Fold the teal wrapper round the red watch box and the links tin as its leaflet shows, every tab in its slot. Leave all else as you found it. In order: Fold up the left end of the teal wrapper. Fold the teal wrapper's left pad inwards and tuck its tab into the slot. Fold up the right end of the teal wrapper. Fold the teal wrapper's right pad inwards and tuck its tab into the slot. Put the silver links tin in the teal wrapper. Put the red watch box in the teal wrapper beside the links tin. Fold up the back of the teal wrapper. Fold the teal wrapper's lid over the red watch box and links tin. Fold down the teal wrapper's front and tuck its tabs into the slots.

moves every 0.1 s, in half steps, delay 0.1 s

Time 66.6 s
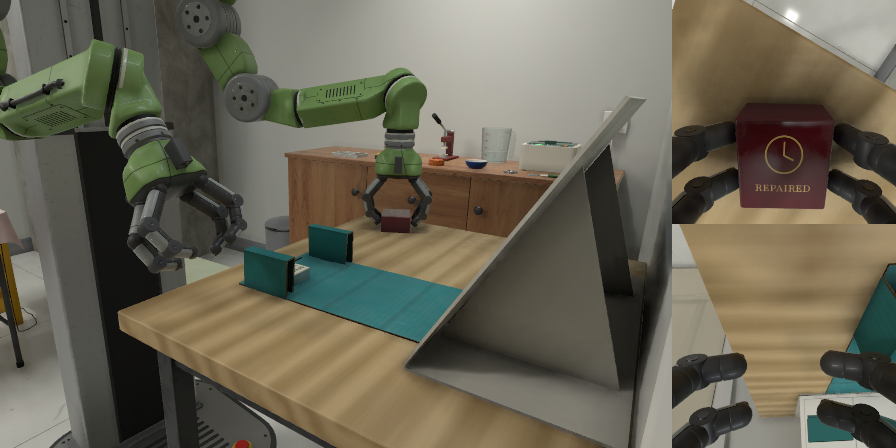C516 R459549377549582470556497583044t518470630i518530631m482530631r482470630e360506429 L529563473500600500599500485058t519538639i518464638m482464637r482536638e454503492

Lt500489499i500510502m500510502r500490502
Lt500483501i500526497m500526497r500475498
Lt500474495i500541484m500542484r500461486
L498500501t500473491i500540482m500540482r500460483
Lt500471489i500538483m500538483
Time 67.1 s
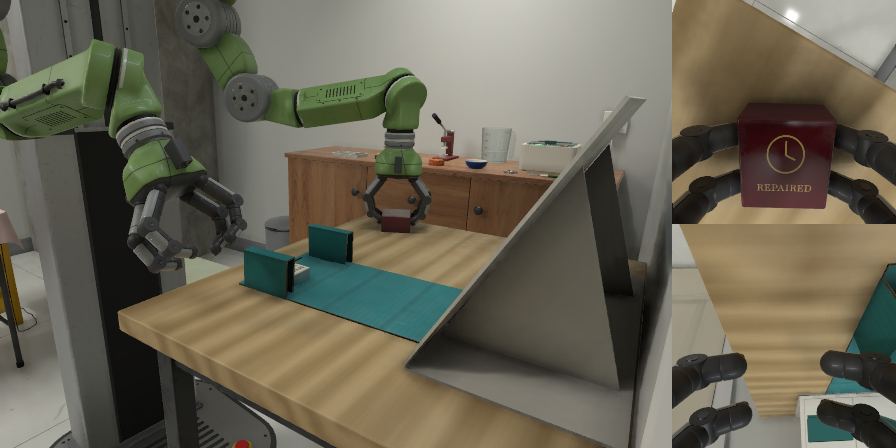C516 R459549377549582470556497583044t518470630i518530631m482530631r482470630e360506429 L529563473500600500599500485051t519535640i518467638m482467638r482534639e454503492

hold
hold
L497468497
L495438494
L492422488
L486428482
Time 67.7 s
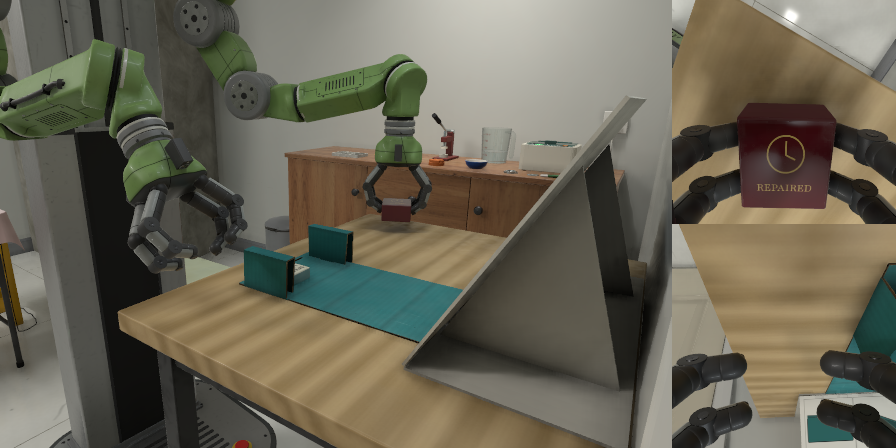C516 R459549377549582470556497583044t518470630i518530631m482530631r482470630e360506429 L529556473500600500599500485051t519534640i518467638m482467638r482534639e454502492

L480448474500502500500
L474472466501504502500
L460488446501510502500
L449494424500516500500
L434496407498522501500
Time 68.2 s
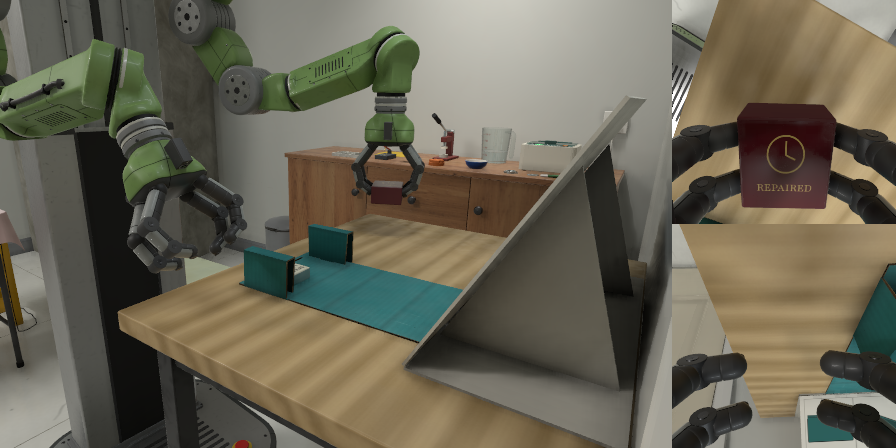C516 R459549377549582470556497583044t518470630i518530631m482530631r482470630e360506429 L522547462500600501598500480051t519534640i518467638m482467638r482534639e452500491

L425494396498526501500
L420494389498528501500
L419496387498530501500
L421498393498528501500
L427498401498526501500
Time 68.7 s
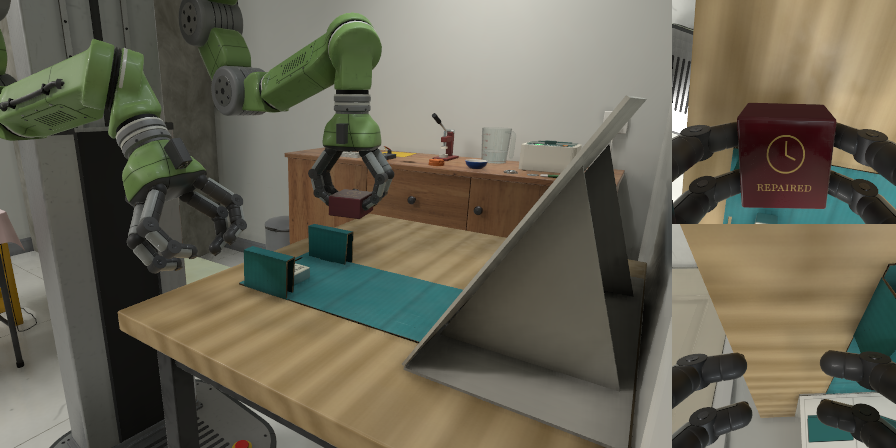C516 R459549377549582470556497583044t518470630i518530631m482530631r482470630e360506429 L502546434501600501590500457051t519534640i518467638m482467638r482534639e449500488

L438498416499522503500
L453498434498516501500
L470506458496510502500
L483520477
L491548491
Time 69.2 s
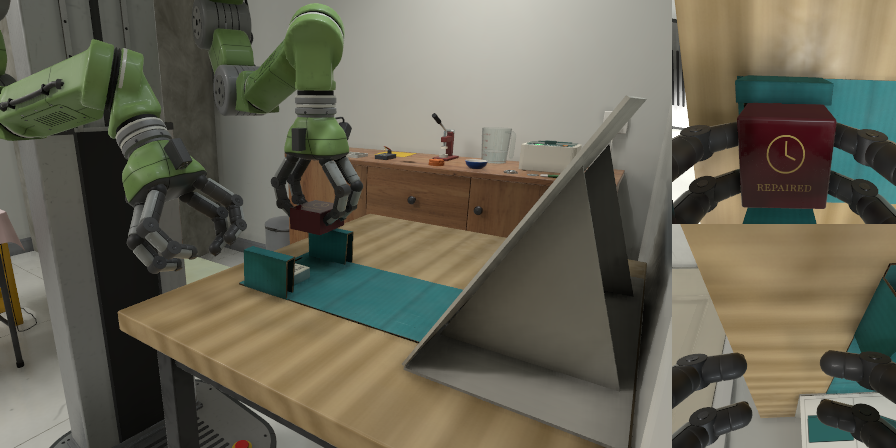C516 R459549376549582470556497583044t518470630i518530631m482530631r482470630e360506429 L490547417500600501583500444051t519534640i518467638m482467638r482534639e451500481

L494568496
L496566500
L497548499
L500530500
L499518503
